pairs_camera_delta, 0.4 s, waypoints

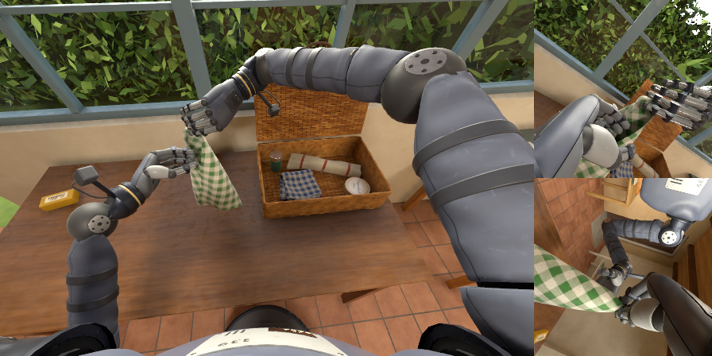R -176 -123 485, -90 21 37, -6 79 -61, 0, tips 16 49 124, 23 57 127, 4 45 125, -12 47 122, -28 49 109. L -189 -45 502, 90 -22 39, 41 72 -56, 24, tips 15 -27 125, 21 -66 126, 4 -66 126, -12 -67 122, -28 -69 109. Base. Head 0 52. Camera 764, 0 -62 -79

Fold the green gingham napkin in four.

R: position x=+0 y=+0 z=+0 thumb thumb_x=+1 thumb_y=+20 thumb_z=-8 index index_x=-3 index_y=-17 index_z=-6 middle middle_x=+1 middle_y=-5 middle_z=-3 little little_x=+0 little_y=+0 little_z=+0 | L: position x=+13 y=-10 z=+8 grip=-1 thumb thumb_x=+0 thumb_y=+0 thumb_z=-1 index index_x=+0 index_y=+1 index_z=-1 middle middle_x=+0 middle_y=+0 middle_z=+0 ring ring_x=+0 ring_y=+0 ring_z=+0 little little_x=+0 little_y=+0 little_z=+0 | base forward=+0 left=+0 turn_left=+0.0
